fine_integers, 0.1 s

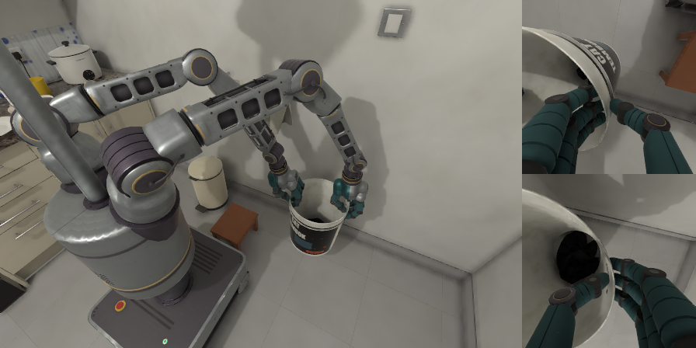R 667 -655 522, 11 -8 -99, 19 -98 11, 0, tips 0 -12 231, 37 7 234, 0 13 234, -37 6 234. L 607 -372 520, 19 -20 -96, -17 96 -24, 0, tips 0 14 231, 37 -17 234, 0 -11 234, -37 -17 234. Camera -192 -674 1507, 62 37 -69, 49 -87 -4
66672,-65461,52219,30266,3006,1611,0,0,-1239,23066,3685,733,23395,0,1288,23387,-3685,592,23372,60740,-37153,51964,-2940,29334,-3334,0,0,1399,23057,3685,-1667,23357,0,-1128,23391,-3685,-1689,23410

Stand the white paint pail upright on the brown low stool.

65760,-61808,55596,30362,2996,1442,18,0,1150,21851,3685,-495,22856,0,76,22868,-3685,-571,22811,59842,-33511,55282,-2937,29433,-3192,0,0,-952,21913,3685,-447,22878,0,164,22833,-3685,-292,22880
